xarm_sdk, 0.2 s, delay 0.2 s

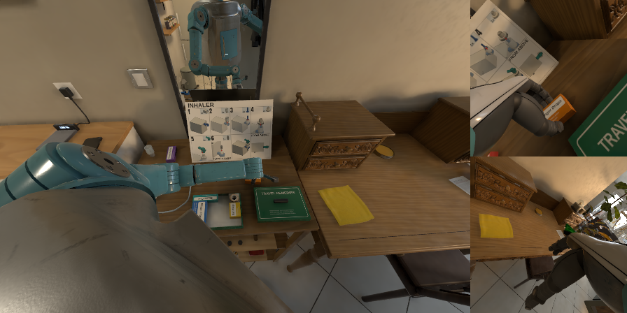R 451 -370 289, 0 0 -100, 100 0 0, 96, tips 15 -12 123, 21 106 124, 4 106 125. L 478 276 25, 0 0 -100, -81 -58 0, 42, tips 15 -17 125, 21 -75 126, 4 -73 126. Base. Head 42 48. Camera 104 53 635, 50 45 -74, 67 -74 0
right.set_servo_cartesian([450.9, -370.4, 289.4, -180.0, 0.0, 90.0])
right.set_gripper_position(850)
right.move_thumb(15.0, -11.9, 123.1)
right.move_index(21.2, 105.6, 124.3)
right.move_middle(4.0, 106.2, 125.3)
left.set_servo_cartesian([478.4, 275.7, 25.0, 179.9, 0.1, -54.5])
left.set_gripper_position(373)
left.move_thumb(15.4, -17.0, 124.5)
left.move_index(21.3, -75.0, 125.8)
left.move_middle(4.0, -73.0, 126.1)
base.move(0.0, 0.0, 0.0)
head.move(42.0, 47.5)

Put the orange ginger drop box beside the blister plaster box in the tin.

left.set_servo_cartesian([478.5, 275.7, 25.7, 179.9, 0.1, -54.5])
left.set_gripper_position(227)
left.move_thumb(15.8, -24.7, 123.1)
left.move_index(21.3, -68.2, 124.4)
left.move_middle(4.0, -67.8, 124.8)
